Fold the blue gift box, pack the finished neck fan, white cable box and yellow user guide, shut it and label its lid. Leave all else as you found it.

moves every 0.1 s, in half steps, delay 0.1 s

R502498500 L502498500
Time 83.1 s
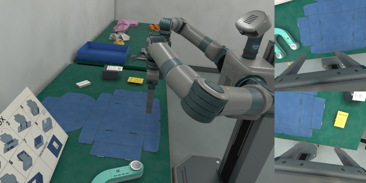C529 R547631568500600500508500600128e584579643 L522629453500600500508500600128e551574374

R502494500 L502494498
R502484500e498486500 L502484498e498488502
R502468498e496470497 L502468498e498470502
R502448498e496452497 L502448500e498452502
R502434498e496442497 L502434500e497442504
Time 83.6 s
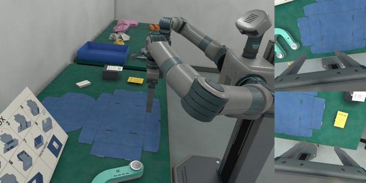C529 R547628568500600500508500600128e584575643 L522627453500600500508500600128e551570374

R502426498e496438497 L502426500e499438504
R502434500e498440498 L502434500e497442504
R502436500e498442498 L502436500e498442502
R502442500e498444500 L502442498e498444502
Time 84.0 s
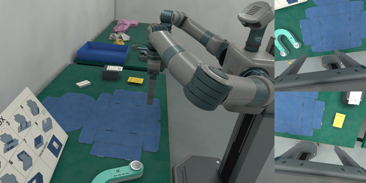C529 R547618568500600500508500600128e584565643 L522616453500600500508500600128e551561374

R502440500e496442499 L502440498e498442502
R502438498e496442499 L502438498e498440502
R502436498e496440497 L502436500e498440502
R502438498e496442497 L502438500e498442502
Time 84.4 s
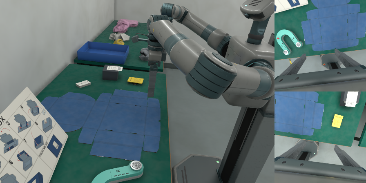C529 R547609568500600500508500600128e584556643 L522607453500600500508500600128e551551374

R502448500e498446500 L502448500e498446502
R502462500e498456500 L502462500e496458499
hold
hold
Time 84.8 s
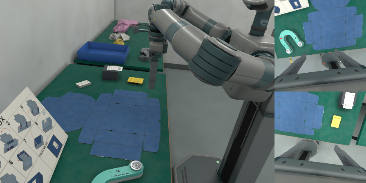C529 R547601568500600500508500600128e584549643 L522599453500600500508500600128e551544374

L502496498
hold
hold
B502498501
B507490504
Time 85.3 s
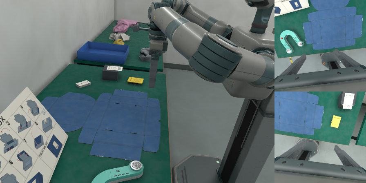C529 R547601568500600500508500600128e584548643 L522599453500600500508500600128e551543374

B515478508
B523465512
B530456516
B534451518
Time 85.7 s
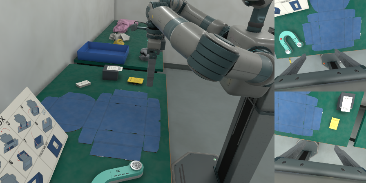C529 R539600575500600500505500600128e572548654 L517599459500600501505499600128e547543385

B535449519
R505496495 B533451518
B529457516
B524466513
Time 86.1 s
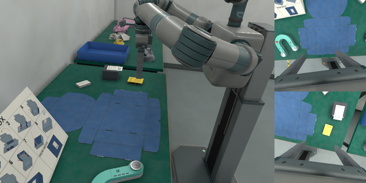C529 R522601592500600500500500600128e552548670 L506599475500600500500500600128e541543400

B516477509
B507489504
hold
hold
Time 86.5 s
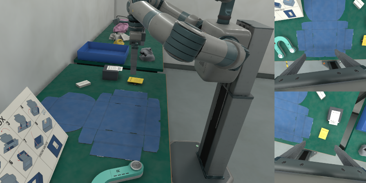C529 R515601598501600499498501600128e545548675 L502599481500600500498500600128e539543404

hold
hold
hold
hold
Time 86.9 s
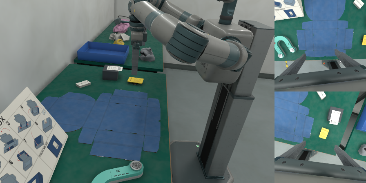C529 R515601597500600500498500600128e545548675 L502599480500600500498500600128e539543404

hold
hold
hold
hold
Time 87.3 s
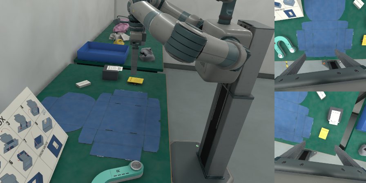C529 R515601597500600500498500600128e545548675 L502599480500600500498500600128e539543404

hold
R509514480500490500460 L494524500500502500478
R520532453500478500460 L483554502
R530556421500464500460 L468594502500504500500
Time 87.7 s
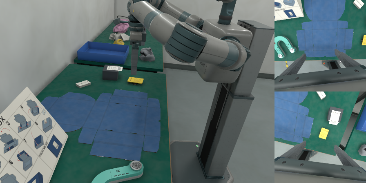C529 R516602596500600500496500600095e543549674 L502600480500600500498500600108e538545404

R538572396500454500460e423518429 L456624503500506500500
R544584381500446500460e409524409 L451644504500506500500
R548588372500442500460e402526395 L449654506500508500500
R551590370500442500469e401534385 L449656508500508502500
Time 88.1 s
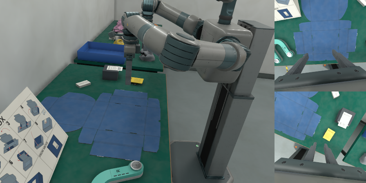C529 R521613581500600501472499596016e531551662 L495619481501600500501500600106e534556406

R551592370498442500500e404544371 L449656508501508502500
R551592370498444500500e410548366 L447656507501508502500
R548592372498444500500 L445654507501508502500
R551590370498444500500 L442654508500508502500
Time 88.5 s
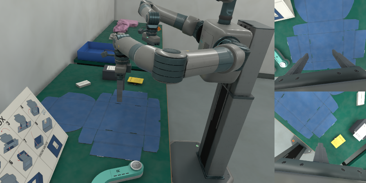C529 R528627561500600501444499583000e516557641 L487643482501600500505500600106e529569410

R551590370498444500500 L447650507500508502500e472578538
R551590370498444500500 L457636506
R551590370498446501500 L470610505
R551590370498446501500 L483572504501502504500
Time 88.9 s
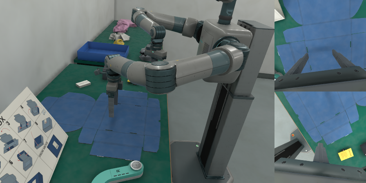C529 R535642541500600501422500563000e506568616 L478666483502600500509500600106e525580415

R551588370498448501500e481568343 L493536502e496524509
R551586370498448501500
R549586368498450501500
R549586370498450500500
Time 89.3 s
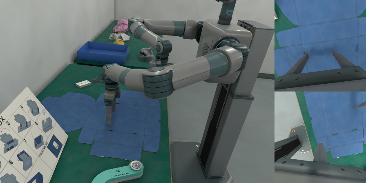C529 R543656520500600501408500538000e504578590 L477673483500600500510500600106e525583416

R548586374498452500500
R541582395498462500500 L501498502
R530574421498472501500
R517550455498484501500
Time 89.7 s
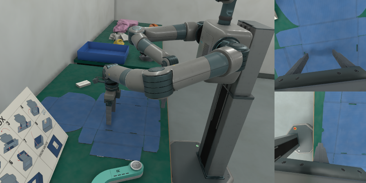C529 R550669501500600501401500515000e508588571 L477673483500600501510500600106e525583416

hold
R503510495
hold
hold
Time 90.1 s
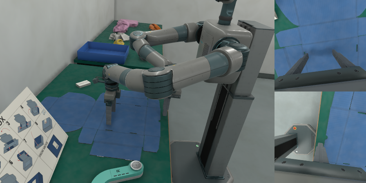C529 R551674497500600500401500510000e509590568 L477673483500600500510500600106e525583416

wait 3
R501496502 L503496503
hold
R503496503
L501496502
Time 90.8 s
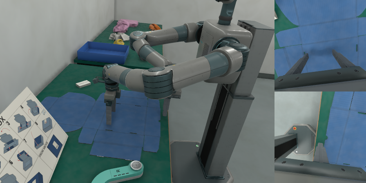C529 R551674497500600500401500510000e509590568 L477673483500600500510500600106e525583416

hold
R501498502
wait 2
R500512502 L501506502
R498524501 L501516502
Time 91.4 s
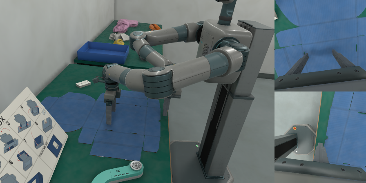C529 R551674497500600500401500510000e509590568 L477673483500600500510500600106e524583416

R497536503 L502530500498500500500
R495536503 L502538500
R498528501 L500538500
L500532502
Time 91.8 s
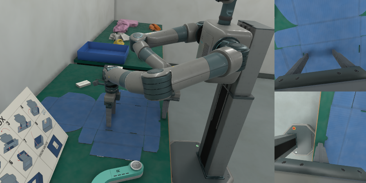C529 R550680498500600500401500510000e509594568 L477679483500600500510500600106e524586417

L500520502
R500502500
R493502502
R485502502
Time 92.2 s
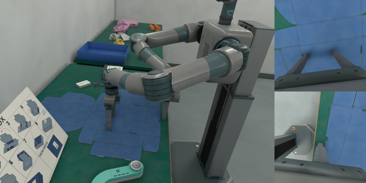C529 R550680498500600500401500510000e509594569 L477679483500600500510500600106e524587417

R479502503
R472502503
R479502503
R484502504500500502500 L502514500
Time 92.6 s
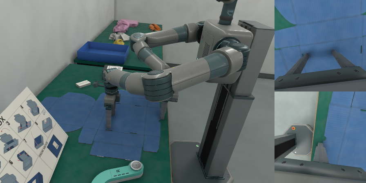C529 R549680498501600500400501510000e509594570 L477679483500600500510500600106e524587418

R484500504
R485496502
R484482504
R483464504
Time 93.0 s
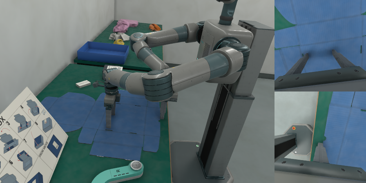C529 R548680498501600500400501510000e509594571 L476679483500600500510500600106e524587418

R477442502
R467428502
R451424504
R437426505
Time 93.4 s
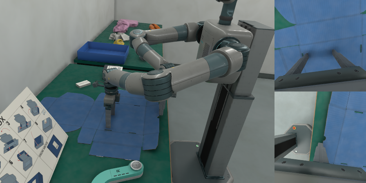C529 R544671498501600500400501510000e507587573 L476679483500600500510500600106e524587418

R424438508
R413452509
R403474511
R398494512
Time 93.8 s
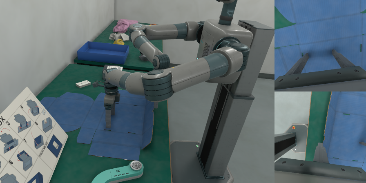C529 R534661499502600500400502509000e506580578 L476679483499600500510500600106e524587418

R398520512
R407546510
R424556508
R442566508
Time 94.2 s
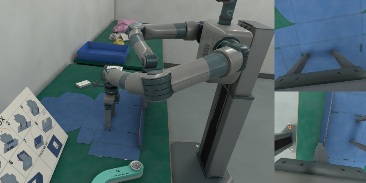C529 R520665500501600500400501510000e505582582 L476679483500600500510500600106e524587417

R461570507
R476564506
R488546505
R495540505
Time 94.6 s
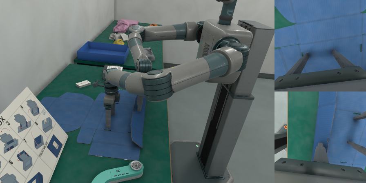C529 R515672501499600499400499510000e505586583 L476679483499600500510500600106e524587417

hold
R503530505
R517514504
R537494507
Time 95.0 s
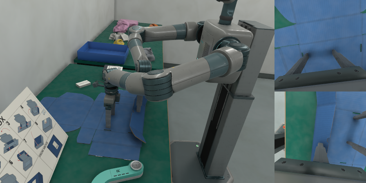C529 R514672501498600500401498510000e505586583 L476679483499600500510500600106e524587418

R568474515
R593460525
R607464541
R609480560
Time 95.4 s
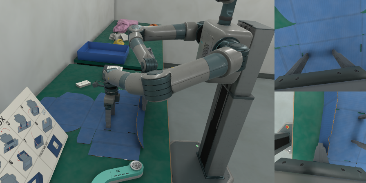C529 R525668504499600499400499510000e505584584 L476679483500600500510500600106e524587417

R597502582
R580516602
R561526618
R549528626
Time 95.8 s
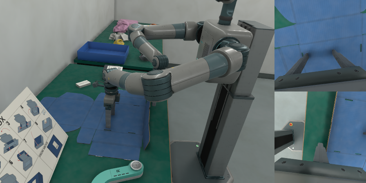C529 R539669517499600499401499510000e505585593 L476679483500600500510500600106e524587417

R542530628
R533530626
R506526609
R474520588
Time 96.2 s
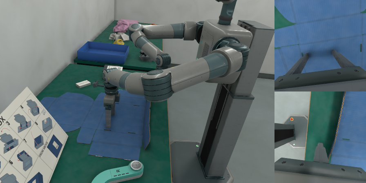C529 R544674536499600499401499510000e506588610 L476679483500600500510500600106e524587417

R440512566
R421506551
R409502533
R403500517
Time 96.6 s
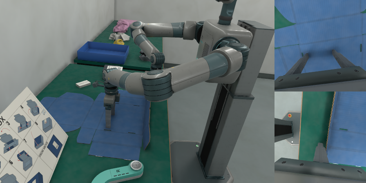C529 R533676545500600500400500510000e508586623 L476679483500600500510500600106e524587417

R400498498
R402498480
R409498461e491484471
R419498445
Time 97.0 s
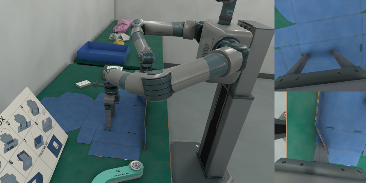C529 R518676544500600500400500510000e508583624 L476679483500600500510500600106e524587417

R431498429
R444498418
R461498410
R479498404
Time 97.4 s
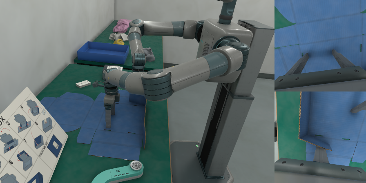C529 R508676532500600500400500510000e506583613 L476679483500600500510500600106e524586418

R500500401
R518498402
R537498408
R550498416
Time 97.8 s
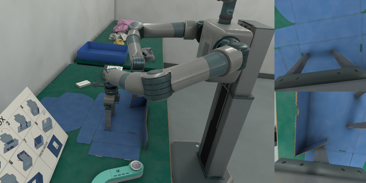C529 R510676517500600500400500510000e505584598 L476679483500600500510500600106e524586418

R556500433
R551500451
R538500472
hold
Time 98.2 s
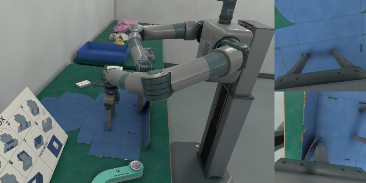C529 R517676508500600500401500510000e505586588 L476679483500600500510500600106e524586418

hold
hold
hold
hold
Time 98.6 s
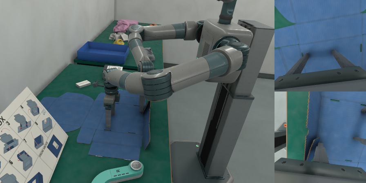C529 R518676507500600500401500510000e505586588 L476679483500600500510500600106e524586418

R478498507500502500500
R453496515500506500500 L507512498
R420494523500518500500 L507494487
R402494529500532500540 L511474472500500500460
R405494526500550500540 L527462441500498500460
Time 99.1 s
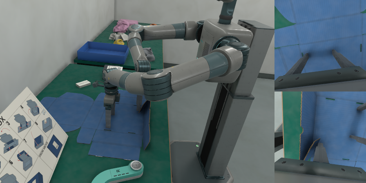C529 R511675509500600500401500515000e505585591 L476679483500600500510500600106e525586416

R421492520500564500540 L544456416500498500460
R443494513500574502540 L562468394500498500460e570474408
R455494507500580502500 L570482384498500500460
R464496505500582502500 L576494379499500498474
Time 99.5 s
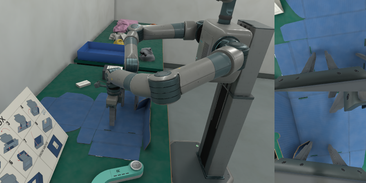C529 R498675512500600500411500546080e505586594 L483674470499600500509500600014e535582403

R468496502500582500500 L576496379
R470498503500582500500 L576498377
R475498502500582500500 L578500377500500500500
R475496502500582502500e501502494 L578500377e611490420
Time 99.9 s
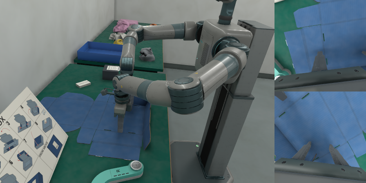C529 R493674512500600500440500580080e505587594 L494673451500600500509500600000e551581388

R475496502500580502500e500500492 L579500380
R475498502500580502500 L586498385
R475502502500578502500 L596500396
R481516501500568500500 L612502421
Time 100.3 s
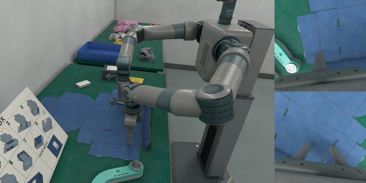C529 R489674512500600500479500598080e505587593 L506674432499600500509500600000e570579377

R485530501500554500500 L627502447
R491540502 L635502480
R495538503500516502500 L631502510
R500526502 L601504556
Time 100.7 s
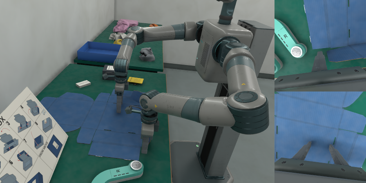C529 R486679512501600501507499600080e505590592 L525674423499600500509500600000e589579371

R500516502500502502500 L562506592
L503506596e416510524
L458506576
L424502541
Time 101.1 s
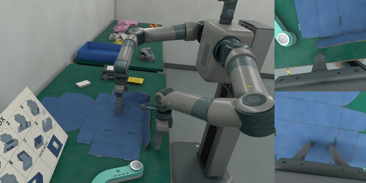C529 R486679512500600500508500600080e506591592 L534675435499600500509500600000e581581373

L410500515
L402498504
R500514502 L401498510
L403500525
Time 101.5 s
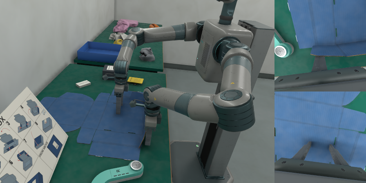C529 R486679512500600500508500600080e505591592 L520676438500600500509500600000e570581377

L407500541
L418498558e411502550
L429498571e413500552
L444498583
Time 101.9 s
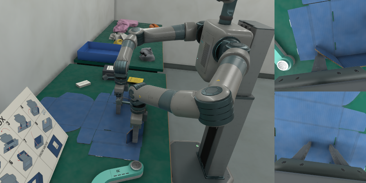C529 R486679512500600500508500600080e505591592 L506676444500600500509500600000e557582384

L461498591
L480498598
L498498600
L517498599
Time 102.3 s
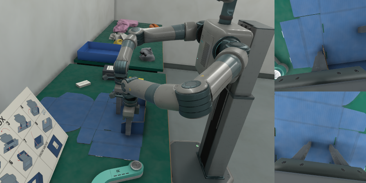C529 R486679512500600500508500600080e505591592 L500676458500600500509500600000e545583393

L532498595e449506547
L551500585
L564500576
L568500558
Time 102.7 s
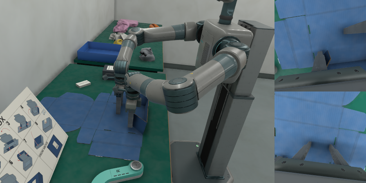C529 R486679512500600500508500600080e505591592 L505676472500600500509500600000e539584399

L562498542
L542498523
L524498512
hold
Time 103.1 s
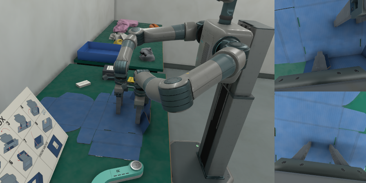C529 R486679512500600500508500600080e505591592 L514676478499600500509500600000e538586400

L500500500
L482498489
R499510504 L456496477500498500500
R495492513 L426494459500496500500
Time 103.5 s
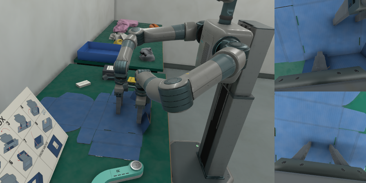C529 R486679512500600500508500600080e505591592 L513676478500600500509500600000e538585400

R485474527500502500460 L400494444500494500500
R468464562500504500460 L387494433500494500500e503484495
R454462594500508500460 L382492427500494500500e498482500
R443474620500510500460 L383490423500492502500
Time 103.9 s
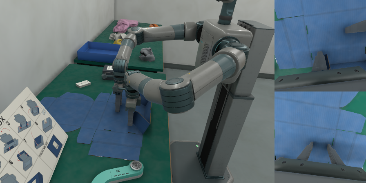C529 R483676517500600500510500600040e505588599 L498675469501600500506500600000e539583399

R437486631500512500462 L384492420
R433492636500512500500 L384494418500492502500
R431496635500512500500 L385496416500492502500
R433498638500512500500 L385496416498492501500
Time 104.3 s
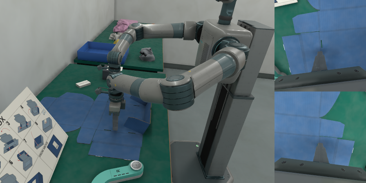C529 R473674536500600500516500599000e507586614 L480674457501600501502499600000e538582400

R433502636500510500500 L385496416498492501500
R440512625500508500500 L385496416498494501500e460506546
R448524609502506500500 L388498419500494502500e454510552
R465532576 L399510425500494502500e453516558
